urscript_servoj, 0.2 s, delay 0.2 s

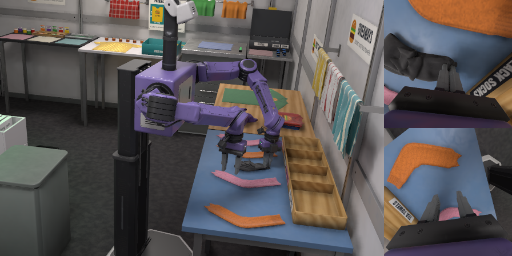R joints 129 63 46 128 -56 -88 0, 399 -241 943, 0 0 -100, -99 13 0, 42. L joints 99 29 56 92 -59 -71 18, 508 127 817, -3 -2 -100, 85 53 -4, 6. Torso joints 745. Base. Camera 637 -1746 1709, -24 90 -37, 96 28 6
servoj([2.2592, 1.1013, 0.8030, 2.2371, -0.9740, -1.5351, 0.0041]) # right
rq_move(142) # right
servoj([1.7307, 0.5038, 0.9744, 1.5978, -1.0373, -1.2363, 0.3161]) # left
rq_move(238) # left
set_torso([0.745])
set_base([0.000, 0.000, 0.0000])

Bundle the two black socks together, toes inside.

servoj([1.7461, 0.4991, 0.9644, 1.6196, -1.0554, -1.2338, 0.3369]) # left
rq_move(235) # left
set_base([0.000, 0.000, -0.0003])
